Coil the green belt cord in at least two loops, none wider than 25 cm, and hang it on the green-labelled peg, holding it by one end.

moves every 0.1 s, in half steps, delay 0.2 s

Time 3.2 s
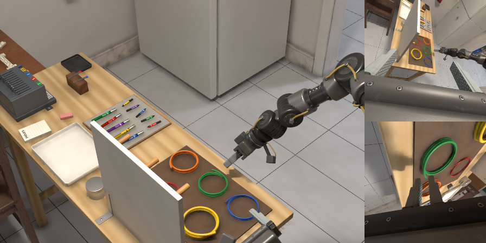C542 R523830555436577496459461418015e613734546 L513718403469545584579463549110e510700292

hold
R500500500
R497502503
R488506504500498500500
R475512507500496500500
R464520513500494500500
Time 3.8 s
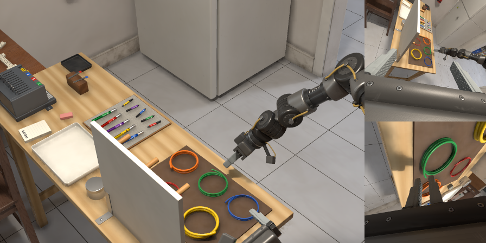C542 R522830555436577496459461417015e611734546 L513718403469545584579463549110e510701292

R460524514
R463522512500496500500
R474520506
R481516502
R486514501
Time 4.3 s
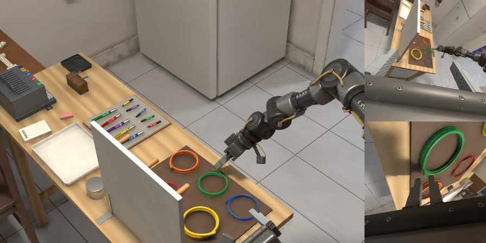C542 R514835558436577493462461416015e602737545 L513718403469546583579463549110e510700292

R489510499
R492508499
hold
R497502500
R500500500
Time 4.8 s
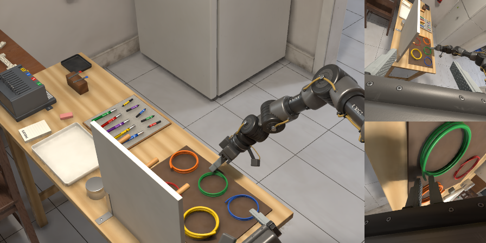C542 R510838558436577493463461416015e597741543 L513718403469546584579463549110e510701292

R500500500500498500485
hold
hold
hold
hold
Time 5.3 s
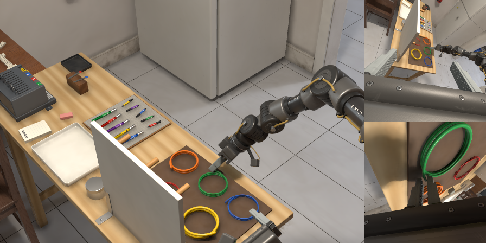C542 R510839558436577492463461416003e596741543 L513718403469546584579463549110e510701292

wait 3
R500496497
R499490496500502500500
R498478494
R497468493497504500500
R494456489493508501500
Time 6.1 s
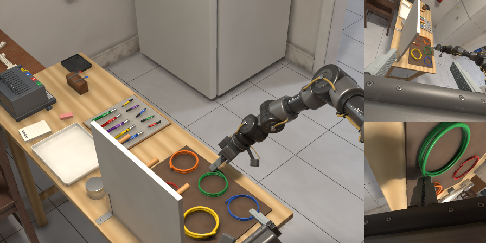C542 R510837557436577493463461416003e597740543 L513718403469546584579463549110e510701292

R492444486490512500500
R487430484487514500500
R486420483486518501500
R483406483483522501500
R483398483480526501500
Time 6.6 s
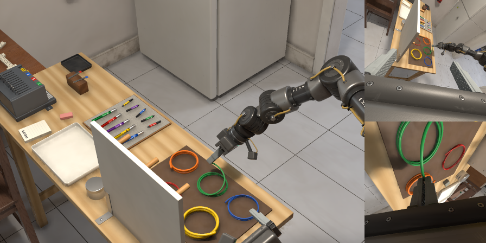C542 R507822554435575493454454424003e603733545 L513718403469546584579463549110e510701292

R484390487478530502500
R487388490477534500500e528470503
R489386493476536502500e524472504
R489384496474536503500e518476501
R490384500474538503500e513478500
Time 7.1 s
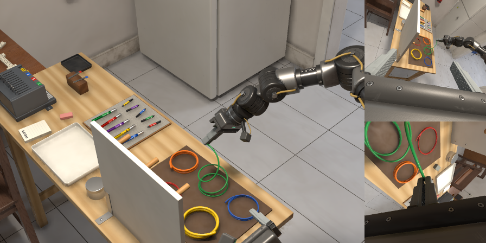C542 R504797551432574497439442446003e610727546 L513718403469545584579463549110e510700292

R491382505474538503500e504476499
R488382507475540504500e496472498
R485382507475540504500
R481384508475540504500
R476386509475542504500
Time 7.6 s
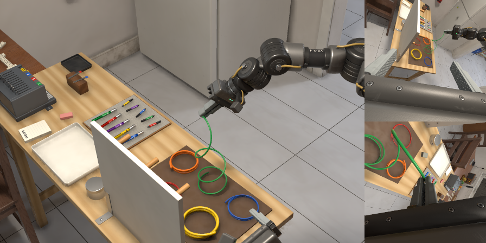C542 R502768552430571504430431482003e613721547 L513718403469546584579463549110e510701292

R469388507475542507500
R465390505475542507500
R460390501477542506500
R456388497478544508500e432432473
R454390494478544508500e431426466
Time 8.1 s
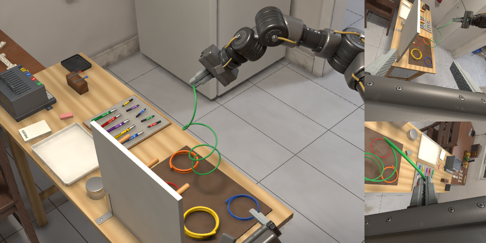C542 R494737554429569515436428527003e600709544 L513718403469546584579464549110e510701292

R452388492478544510500e430422458
R453394486479544509500e436416449
R455400482480544511500e441406440
R451406478482542512500e446404430
R450416473483540511500e441420424
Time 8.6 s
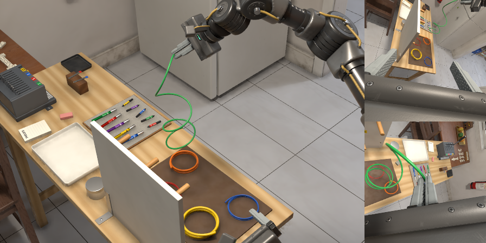C542 R482710552432568528459433562003e584688532 L513718403469546583579464549110e510700292

R446426469486536511500e432438422
R443436464486534511500
R443450464488530510500
R445460464490526510500
R451472465493520508500
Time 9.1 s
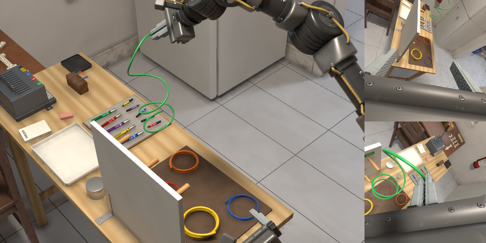C542 R469692544436566540487440579003e567673512 L513718403469545584579464549110e510700292

R456480468495514507500
R461488475497510505500
R469496481500508503500
R479498486
R487500493
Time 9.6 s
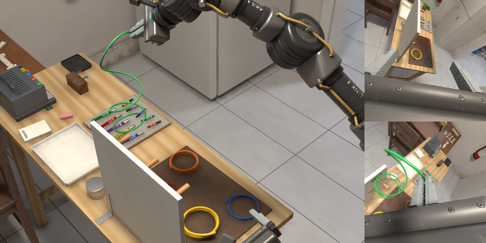C542 R458688537438565545500443582003e553670494 L513718403469545584579463549110e510700292

R495498497
hold
R500498500
hold
hold
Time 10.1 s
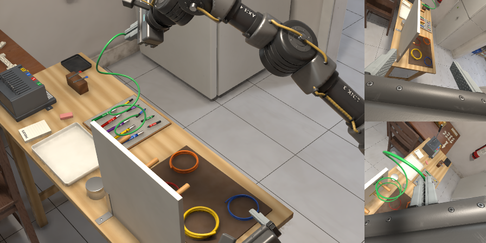C542 R456688536439565546501443582003e550671491 L513718403469545584579463549110e510700292

hold
hold
hold
hold
hold
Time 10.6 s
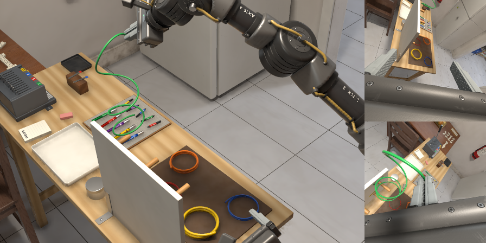C542 R456688536439565546501443582003e550671490 L513718403469545584579463549110e510701292

hold
hold
hold
hold
hold
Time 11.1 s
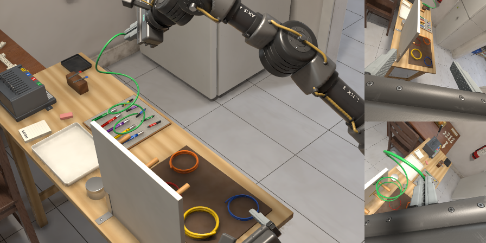C542 R456688536439565546501443582003e550671490 L513718403469545584579463549110e510701292

hold
hold
hold
hold
hold
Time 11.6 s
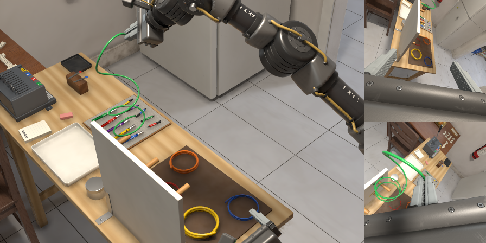C542 R456688536439565546501443582003e550671490 L513718403469545584579463549110e510701292

hold
hold
hold
hold
hold
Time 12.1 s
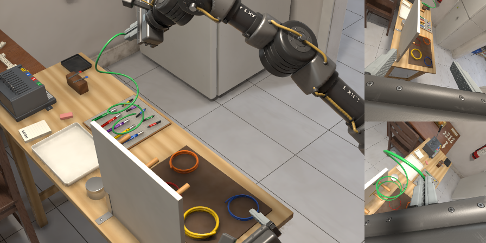C542 R456688536439565546501443582003e550671490 L513718403469545584579463549110e510701292

hold
hold
hold
hold
hold
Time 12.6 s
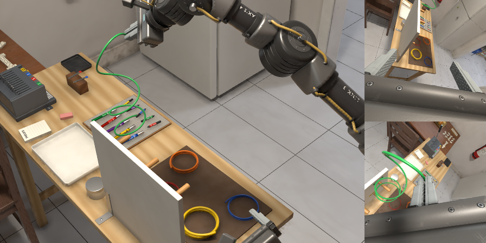C542 R456688536439565546501443582003e550671490 L513718403469545584579463549110e510701292

hold
hold
hold
hold
hold
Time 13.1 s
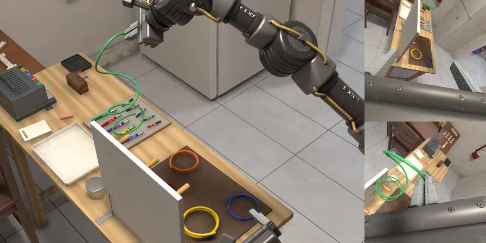C542 R456688536439565546501443582003e550671490 L513718403469545584579463549110e510701292

hold
hold
hold
hold
hold
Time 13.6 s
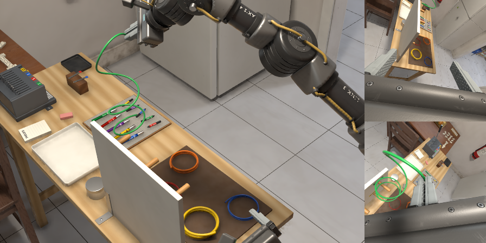C542 R456688536439565546501443582003e550671490 L513718403469545584579463549110e510701292

hold
hold
hold
hold
hold
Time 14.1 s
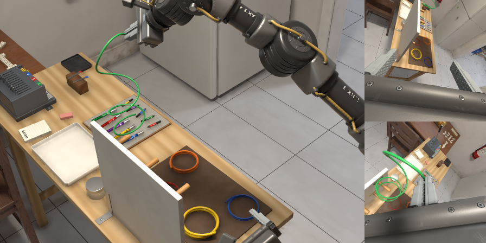C542 R456688536439565546501443582003e550671490 L513718403469545584579463549110e510701292

R500502500
R497506500
R496514501
R493522501
R491536502
R493548503
R494560502
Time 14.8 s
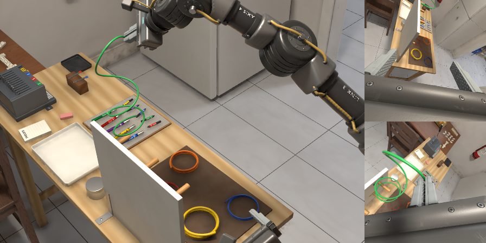C542 R455691536439564546501443582003e551673494 L513718403469545584579463549110e510700292

R498566501
R500574500
R500578500
R499578498498498501500e512536544
R500576500e513534538
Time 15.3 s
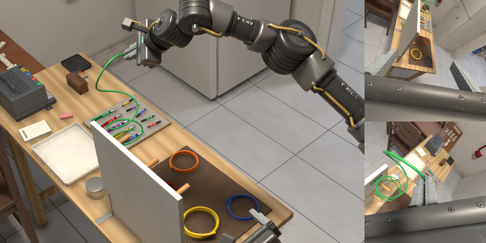C542 R454707536439564546501443582003e554682507 L513718403469546584579463549110e510701292

R500578500497496500500
R502578499494494499500
R500578497493490501500
R499576496491488502500
R501574492490486500500
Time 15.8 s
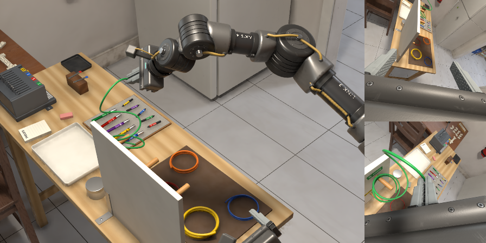C542 R454727536437565542498445583003e557692517 L513718403469545584579463549110e510701292

R503574487489484499500
R506574479487482497500e520536531
R510572474486482499500e522536531
R513568469486482499500e520534528
R515564467486482496500
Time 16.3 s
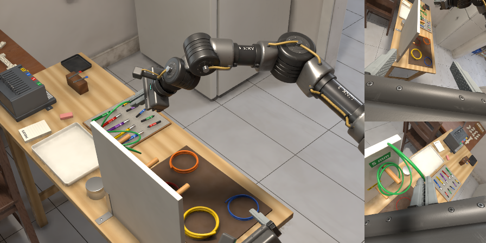C542 R454746533433569528487452587003e562702525 L513718403469545584579463549110e510700292

R515564465486482496500
R515564465487482497500
R515564467487482497500
R513558474489484496500
R511554478489484496500
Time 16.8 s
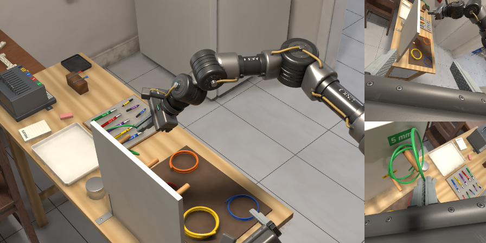C542 R458763524432573509472463589003e566711530 L513718403469545584579463549110e510701292

R509548482491486495500
R506538488492490496500
R505528493496492498500
R505518496497494500500
R503512497
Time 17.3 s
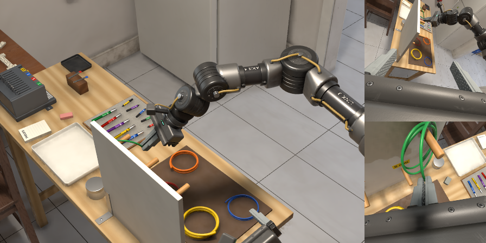C542 R460775520434575496461471588003e567717532 L513718403469546584579463549110e510701292

R502506499499500498500
hold
hold
hold
hold
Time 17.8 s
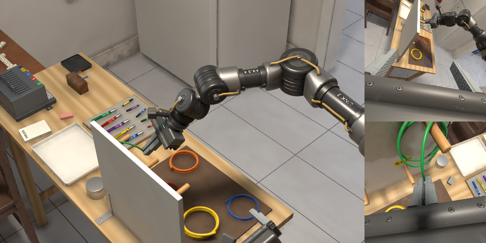C542 R460777519435576494460473587003e567718532 L513718403469545584579463549110e510701292

R500498500500500500540
R500498500500500500540
R500500500500500500540
R500500500500500500539
hold
hold
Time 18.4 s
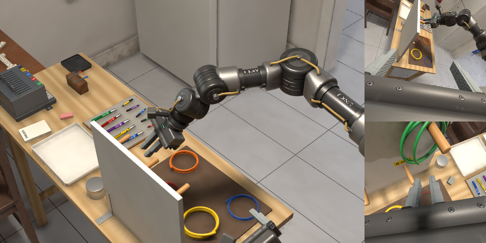C542 R460777519435576494460473587032e567718532 L513718403469545584579463549110e510701292

hold
hold
hold
hold
hold
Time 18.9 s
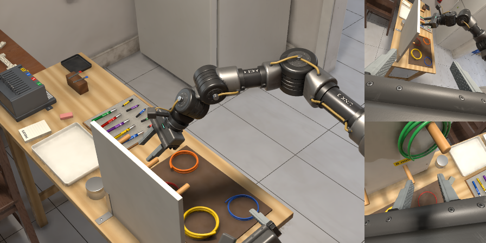C542 R460777519435576494460473587049e567718532 L513718403469545584579463549110e510701292

hold
hold
hold
hold
hold
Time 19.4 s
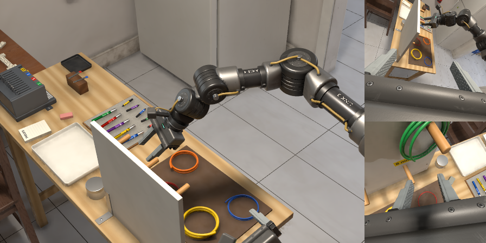C542 R460777519435576494460473587049e567718532 L513718403469545584579463549110e510701292

hold
hold
hold
hold
R504496502
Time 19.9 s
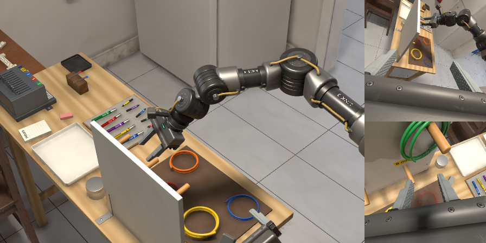C542 R460777519435576494460473587049e567718532 L513718403469545584579463549110e510701292

R512492506e513490507
R526486513
R539478520
R554470528
R566460537
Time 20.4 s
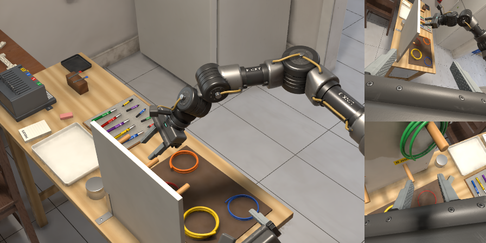C542 R464775521435576494460472587049e571716534 L513718403469545584579463549110e510701292

R576454544
R582450544
R577454541
R566462534
R547472524
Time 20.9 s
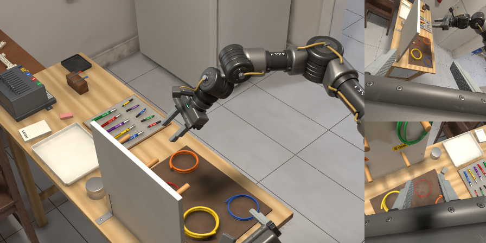C542 R481764531435575494460472587049e590714542 L513718403469545584579463549110e510701292

R528482516
R512492506
R504498502
hold
hold
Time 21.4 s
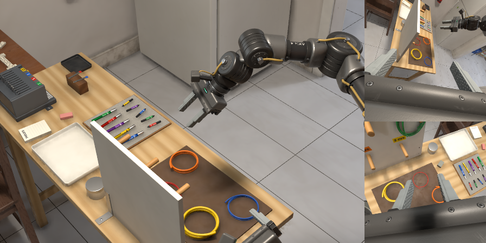C542 R490759535435576494460472587049e596714544 L513718403469545584579463549110e510701292

hold
hold
hold
hold
hold
